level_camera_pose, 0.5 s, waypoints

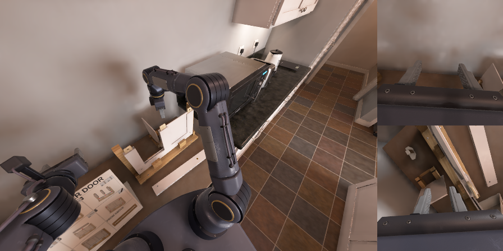R -148 488 519, 2 100 1, 26 0 -97, 36. L -393 368 179, -63 41 66, 72 0 69, 73. Base. Head -29 49. Camera 1598, 0 75 66, 100 0 0
R463622380502600501526500403036 L402592295437541566572500569073 B500500500 E500500

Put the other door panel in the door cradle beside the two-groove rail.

R446631384504600503465504406036 L402592295436540566572500569073
